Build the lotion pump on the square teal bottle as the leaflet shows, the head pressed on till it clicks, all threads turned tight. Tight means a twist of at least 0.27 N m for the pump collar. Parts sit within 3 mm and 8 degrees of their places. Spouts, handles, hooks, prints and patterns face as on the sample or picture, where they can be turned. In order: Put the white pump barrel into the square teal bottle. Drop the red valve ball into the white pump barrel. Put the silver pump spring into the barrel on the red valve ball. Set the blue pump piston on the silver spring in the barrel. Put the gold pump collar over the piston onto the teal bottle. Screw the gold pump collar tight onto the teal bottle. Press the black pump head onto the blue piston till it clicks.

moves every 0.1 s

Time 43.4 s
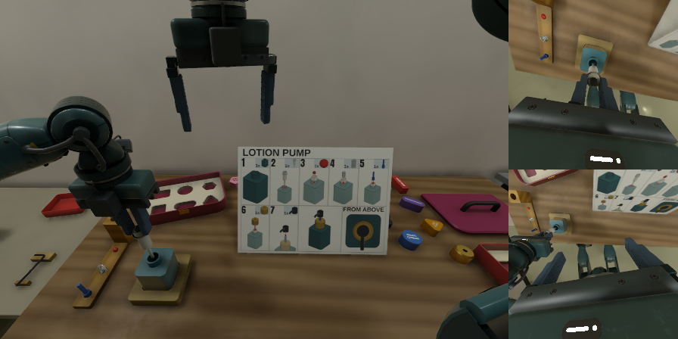C535 R490531324500600500597500524110e561489302 L443581314500600500600500498022e384540270 E485534

L500527500
L500528500
L500529500
L500528499
L500523499
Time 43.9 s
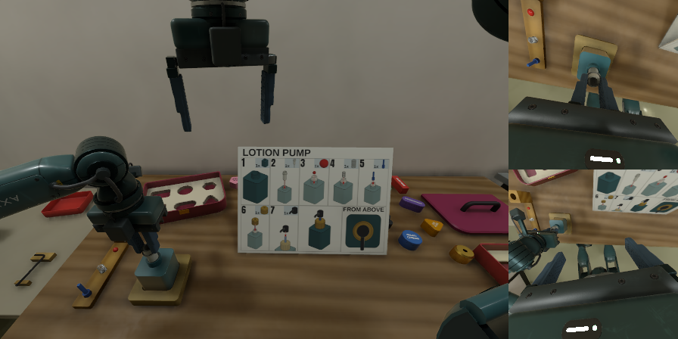C535 R490531324500600500597500524110e561489302 L443596314500600500600500498022e383547269 E485534

L500517500
L500512500
L500509500
L500505500
hold
hold
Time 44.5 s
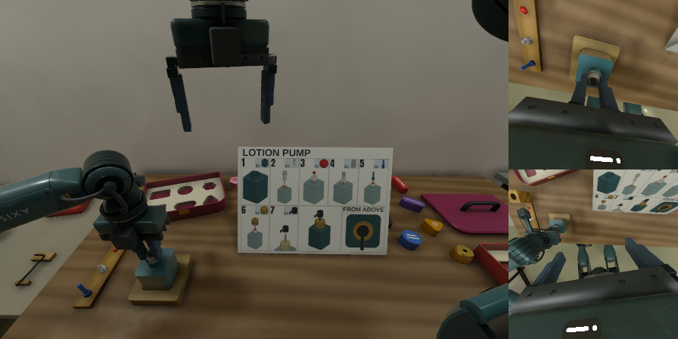C535 R490531324500600500597500524110e560489302 L443600314500600500600500498022e383550269 E485534

L500501500500500500511
hold
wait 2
L500500500
hold
hold
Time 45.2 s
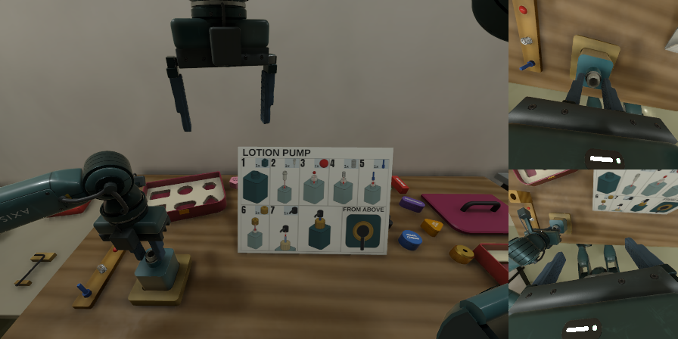C535 R490531324500600500597500524110e561489302 L443601314500600500600500498033e383550268 E485534

L500494500
L498487501500500500493
L488482506
L476482512
L463491518
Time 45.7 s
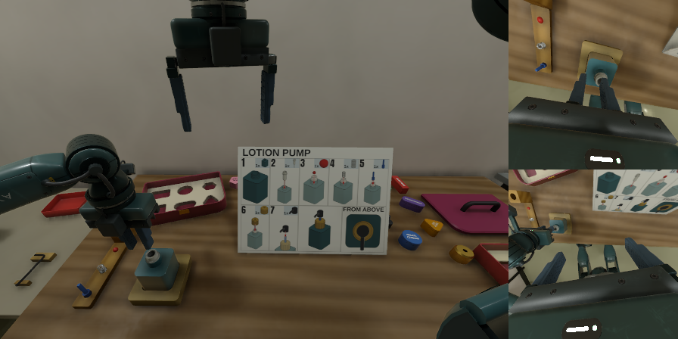C535 R490531324500600500597500524110e561489302 L437594317500600500600500498026e382547267 E485534

L456502521
L451510523
L451512524
L452514523e496500494
L456518522
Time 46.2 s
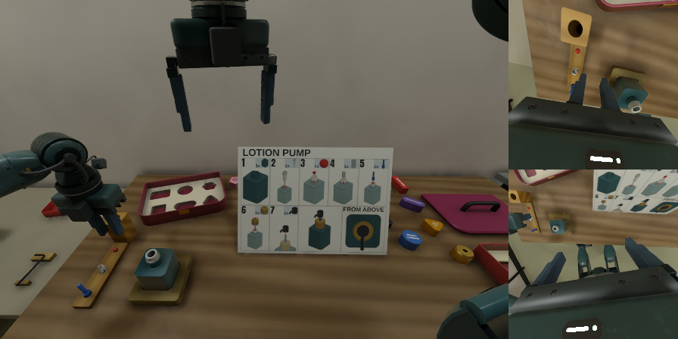C535 R490531324500600500597500524110e561489302 L412599329501600499600499498026e378548262 E485534

L465528517
L477539511
L489538506
L496529502
L500516500
